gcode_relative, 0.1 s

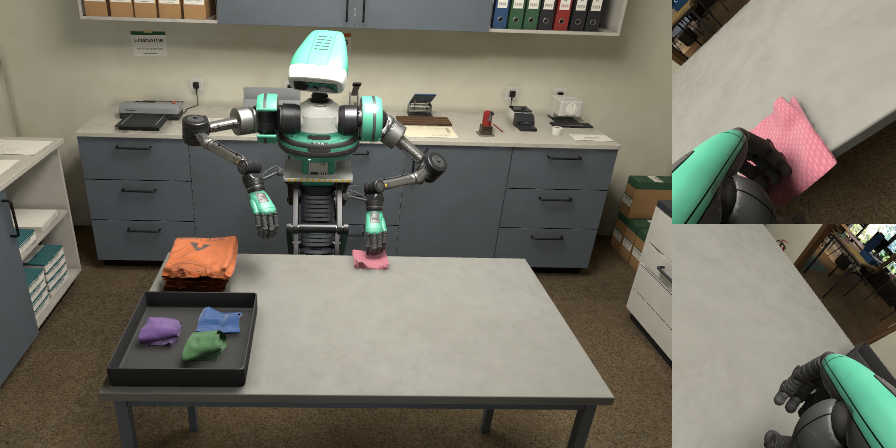R 543 -170 148, 1 0 -100, 88 48 1, 26, tips 15 27 124, 21 67 125, 4 68 125, -13 68 122, -27 70 110. L 412 185 20, -9 -1 -100, -100 -1 9, 37, tips 15 -21 124, 21 -73 125, 4 -73 125, -13 -74 122, -28 -75 110. Base. Camera 2250 -38 1012, -90 5 -44, 4 100 3

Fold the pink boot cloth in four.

T1 G91 G1 X0.0 Y0.0 Z0.0 A0.0 B0.0 C0.0 S25.8
T2 G91 G1 X-0.8 Y0.1 Z-1.4 A0.1 B-2.6 C0.0 S43.3
